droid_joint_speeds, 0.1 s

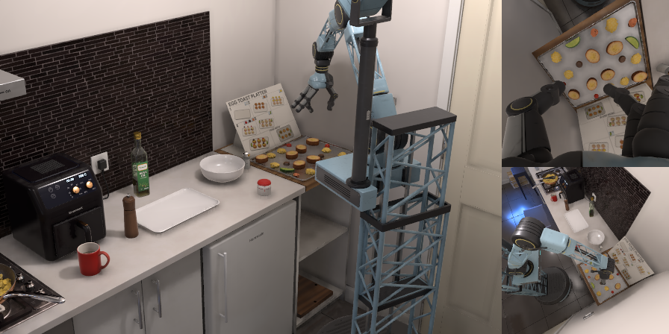R joints 3 30 -13 99 8 52 -99, 712 -150 276, 0 0 -100, 18 98 0, 70, tips 0 -49 176, 30 123 158, 0 44 178, -30 123 158. Torso joints 655. Camera -1778 1578 1354, 80 -43 -42, -48 -88 0

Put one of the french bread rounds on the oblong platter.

[-0.01, 0.37, 0.03, -0.26, 0.06, -0.10, 0.20, 0.62, 0.000, -0.070, 0.010, 0.000, 0.029, -0.029, 0.000, 0.182, 0.040, 0.000, 0.029, -0.029, 0.000]
